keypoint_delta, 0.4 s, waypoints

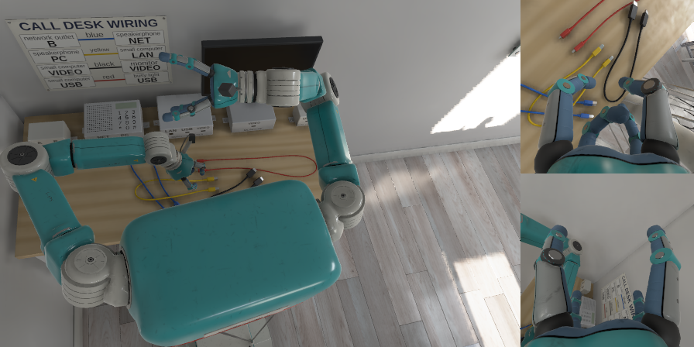R -86 567 453, -100 7 -5, -5 4 100, 126, tips 0 -73 123, 72 0 123, 0 72 123, -72 0 123. L -57 1044 493, 40 91 9, 88 -41 23, 0, tips 0 30 123, 30 0 123, 0 17 79, -30 0 123. Base. Camera 1196, 13 89 44, 99 -15 0

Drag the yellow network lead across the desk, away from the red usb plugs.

L491599503512491507513493507t500500500i500500500m500500500r500500500 B500500499
